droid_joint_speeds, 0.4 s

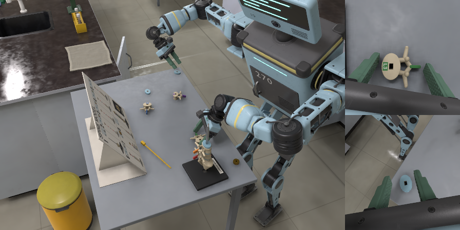R joints 112 105 -103 95 -57 100 -128, 225 -540 57, -28 60 -75, 90 43 0, 43. L joints 110 9 -103 107 -129 70 79, 467 -75 19, 44 -25 -86, -48 -88 1, 84. Torso joints 419. Base. Camera 1137 655 1057, -44 -60 -67, -80 61 -2

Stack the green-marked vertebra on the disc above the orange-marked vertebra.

[0.00, 0.00, 0.00, 0.00, 0.00, -0.01, 0.00, 0.61, 0.00, 0.00, 0.00, 0.00, 0.00, 0.00, 0.00, 0.60, 0.000, 0.000, 0.000, 0.000]
